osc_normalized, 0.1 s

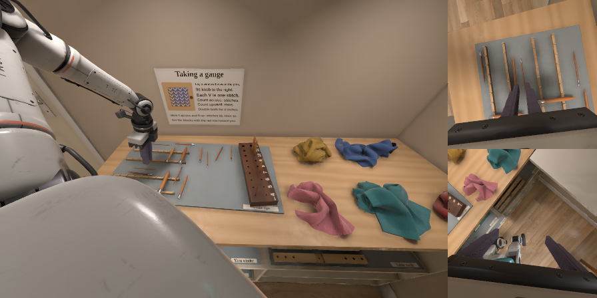R 274 -280 331, 15 3 -99, -29 -95 -8, 128. L 248 615 80, -17 16 -97, 79 61 -4, 17. Base. Head 42 41. Camera 132 57 545, 56 51 -66, 67 -74 0

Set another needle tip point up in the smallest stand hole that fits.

[0.000, 0.000, 0.000, 0.000, 0.000, 0.000, -1.00, -0.015, 0.029, -0.024, 0.063, 0.021, -0.016, 0.74, 0.000, 0.000, 0.000, 0.000, 0.000]
